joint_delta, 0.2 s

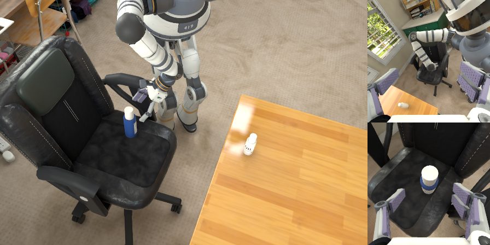R joints 139 21 27 127 -92 -72 13, 295 -308 680, -8 -62 -78, -98 18 -4, 99. L joints 154 57 98 91 -16 -83 118, 307 118 1187, -15 -87 -46, -87 33 -35, 120. Torso joints 367. Camera 1082 -514 1687, -52 27 -81, 42 91 4

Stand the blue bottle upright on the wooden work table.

R449512447480417528535500 L506498502495501497503500 T497
